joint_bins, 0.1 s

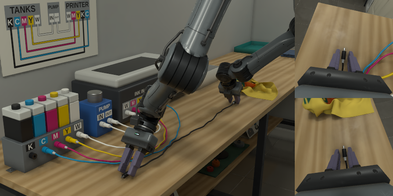R joints -7 34 -32 78 32 -74 -87, 323 -497 20, 2 -65 -76, -100 -3 0, 26. L joints 8 32 -55 83 -11 -93 -29, 318 329 20, 1 65 -76, 100 -2 0, 26. Torso joints 707. Base. Camera -313 1140 570, 54 -79 -30, -82 -57 0

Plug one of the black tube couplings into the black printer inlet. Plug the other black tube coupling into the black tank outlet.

128 128 128 127 128 128 128 71 128 128 128 127 128 128 128 72 128 128 128 128
